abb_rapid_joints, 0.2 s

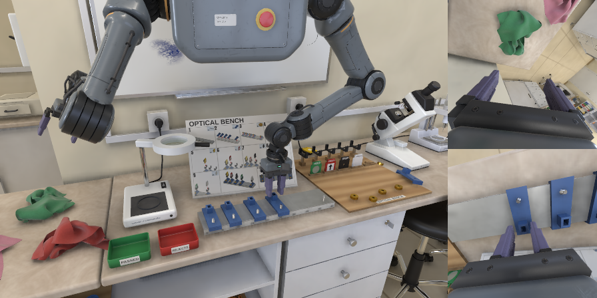R joints 13 46 -110 120 5 -73 90, 7 -140 64, -1 0 -100, -15 99 0, 34. L joints -41 17 33 129 14 -88 0, 191 592 257, 0 57 -82, -48 72 50, 94. Torso joints 577. Base. Camera -766 142 562, 91 -13 -39, -14 -99 -2
T_ROB_R: MoveAbsJ [12.7,45.6,-109.9,120.4,5.1,-73.3,90.1], vmax, fine, tool0;
T_ROB_R: g_MoveTo 34.3;
T_ROB_L: MoveAbsJ [-41.3,16.9,33.2,129.0,13.7,-88.2,0.1], vmax, fine, tool0;
T_ROB_L: g_MoveTo 94.0;
Set_torso [577.0];
Set_base [0.0,0.0,0.0];

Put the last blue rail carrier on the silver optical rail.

T_ROB_R: MoveAbsJ [7.2,53.9,-100.9,125.6,-2.2,-70.9,90.7], vmax, fine, tool0;
T_ROB_L: MoveAbsJ [-41.3,16.9,33.1,129.1,13.8,-88.2,0.2], vmax, fine, tool0;
Set_base [-0.1,0.1,0.0];
